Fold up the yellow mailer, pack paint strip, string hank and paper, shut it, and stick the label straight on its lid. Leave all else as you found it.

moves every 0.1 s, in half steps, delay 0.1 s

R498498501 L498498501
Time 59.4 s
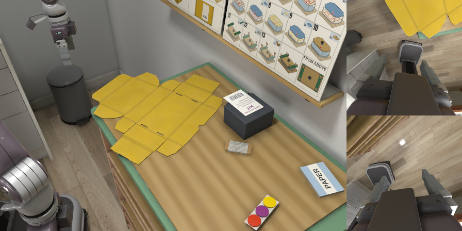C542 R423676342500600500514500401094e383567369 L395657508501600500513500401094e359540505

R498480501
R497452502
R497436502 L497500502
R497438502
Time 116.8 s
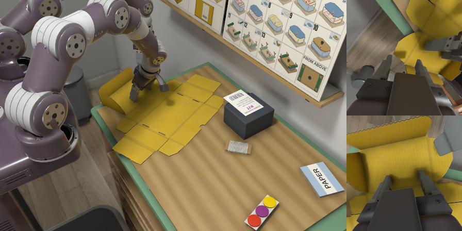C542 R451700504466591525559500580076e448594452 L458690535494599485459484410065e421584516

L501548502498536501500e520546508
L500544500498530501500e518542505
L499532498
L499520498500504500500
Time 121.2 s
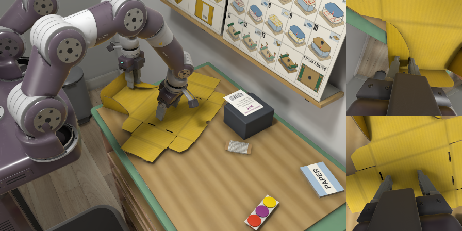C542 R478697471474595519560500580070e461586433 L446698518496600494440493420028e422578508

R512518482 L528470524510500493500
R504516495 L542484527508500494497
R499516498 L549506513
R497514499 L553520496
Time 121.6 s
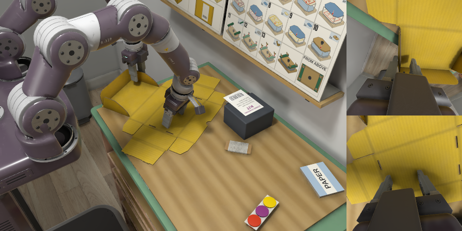C542 R482700466476596517560500580070e464588432 L452693523501600500440501420032e421575506

L547524488
L535522488499500498496
L522520493
L508518497
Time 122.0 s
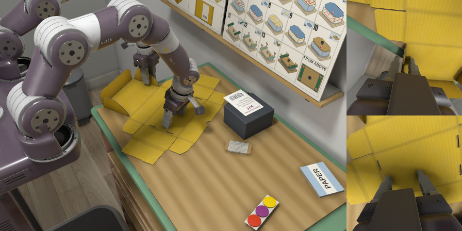C542 R482701467477596517560501580071e464589432 L462698522501600500440501420028e426583505

hold
L499502498
hold
hold
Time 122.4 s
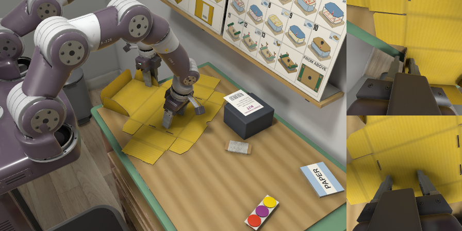C542 R482701467477596517560501580071e464589432 L463700521501600500440501420028e427585505

R502498499502498499500
R506486501502494499500
R518484505500488500500
R526490507500484500500
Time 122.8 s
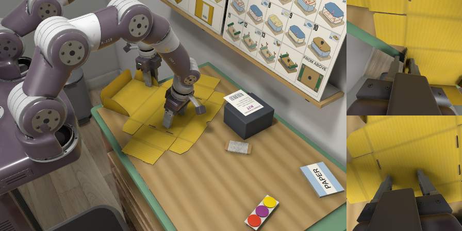C542 R483700467477596517558500581070e463588432 L463700522501600500440501420028e427585505

R517504503500488500500 L497498499
R506512501
R500516500
R497514499
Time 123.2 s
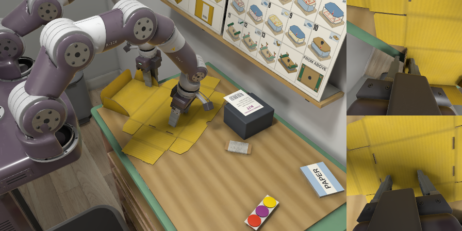C542 R487700468475596514551501586070e466591433 L463700522501600500440501420028e427584505

R497514499
hold
hold
hold
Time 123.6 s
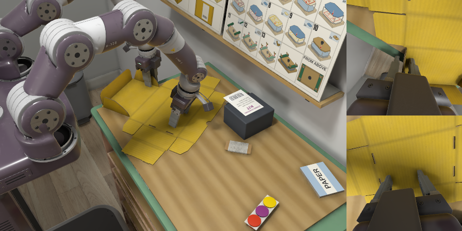C542 R487701468475596514551501586070e466592433 L463700521502600500440501420028e427585505

L492480503500492500500
L482462505500486500503
L475458495498486501500
L473464482496490505500
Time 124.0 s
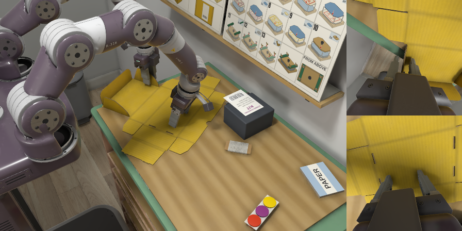C542 R487701468475596514551501586070e466592433 L461696522502600500444501417031e425581505

L472482466494496506500
L473502456493498504497
L475522459493500504500
L483532471492500506500
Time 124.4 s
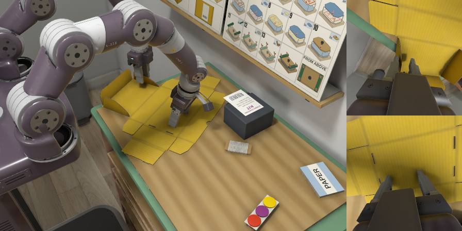C542 R487701468475596514551501586070e466592433 L455692516499600497448497414029e423576503

L489530483
L496522493
L499512498
hold
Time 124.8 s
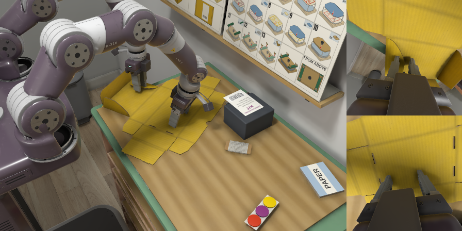C542 R487701468475596514551501586070e466592433 L453698512497600493448492415028e425579503

hold
L500500500
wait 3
L501496502502500499505
L507480510505500497500
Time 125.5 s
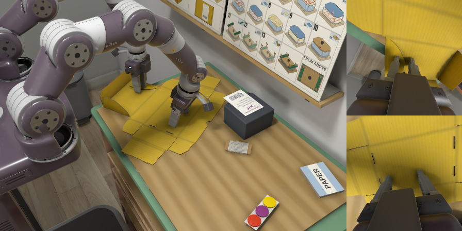C542 R487701468475596514551501586070e466592433 L453699512497600493448492415028e425580503

L513464520508500494500
L527474533510500493500
L538498539509500496497
L540518531
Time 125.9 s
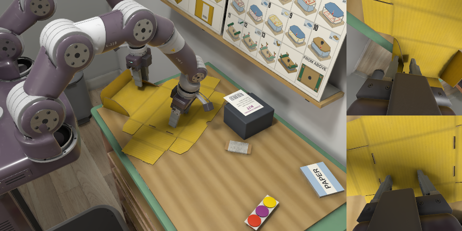C542 R487701468475596514551501586070e466592433 L457694517501600499448500414031e424578503

L533530517
L518528505
L506520501
L500510500
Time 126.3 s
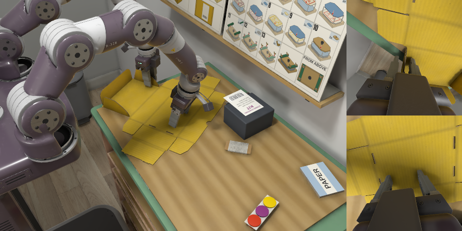C542 R487701468475596514551501586070e466592433 L463699520501600501448501414030e427584504

L500502500499500498497
hold
hold
hold
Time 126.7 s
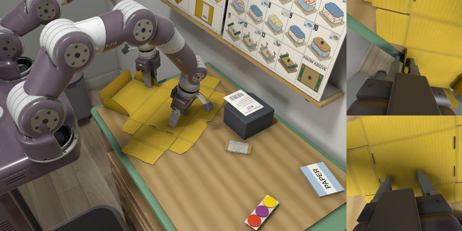C542 R487701468475596514551501586070e466592433 L462700520501600500448501414027e427585505

hold
hold
hold
L500500500
hold
hold
hold
L500500500500500500473
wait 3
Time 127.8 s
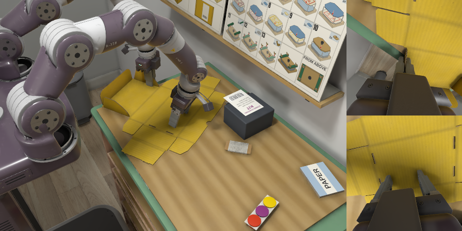C542 R487701468475596514551501586070e466592433 L463700521501600500448501414007e427585505

hold
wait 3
L500494500503500501500
L500486500503500505500
L501478497501502502500
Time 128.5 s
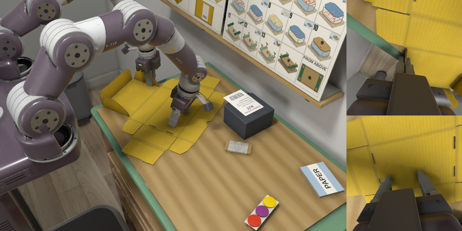C542 R487701468475596514551501586070e466592433 L463700521501600501448501414007e428585505

L503474498494502492500
L505472497493500486500
L508472494495500489500
L512474492496500493500
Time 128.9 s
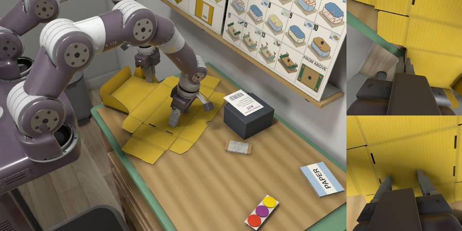C542 R487700468475596514551501586070e466591433 L463695520504600499448501415007e425581504

L515474490
L520472487
L525472483499500498500
L530472480501500502500
